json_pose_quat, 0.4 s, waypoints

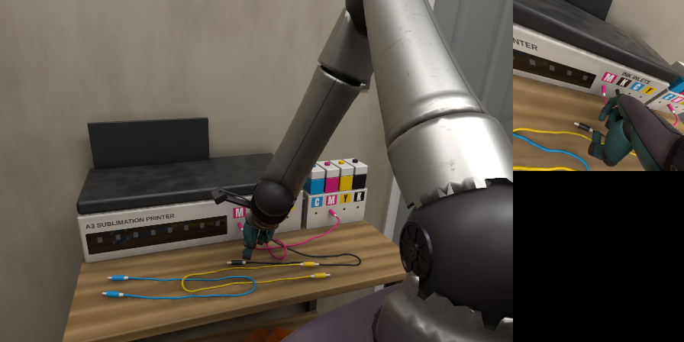R 549 -36 837, 10 18 -98, 87 -50 0, 10, tips 17 29 106, 18 65 107, 7 44 74, -10 40 66, -21 39 60. Base. Camera -62 277 1296, 82 -45 -35, -48 -88 2
{"arm": {"position": [0.549, -0.036, 0.837], "rotation": [0.053, -0.861, -0.498, -0.090], "gripper": 0.010, "thumb": [0.017, 0.029, 0.106], "index": [0.018, 0.065, 0.107], "middle": [0.007, 0.044, 0.074], "ring": [-0.010, 0.040, 0.066], "little": [-0.021, 0.039, 0.060]}, "base": [0.000, 0.000, 0.000]}

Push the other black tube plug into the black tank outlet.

{"arm": {"position": [0.553, -0.032, 0.829], "rotation": [0.053, -0.861, -0.497, -0.089], "gripper": 0.011, "thumb": [0.017, 0.028, 0.106], "index": [0.018, 0.065, 0.108], "ring": [-0.010, 0.040, 0.065]}}
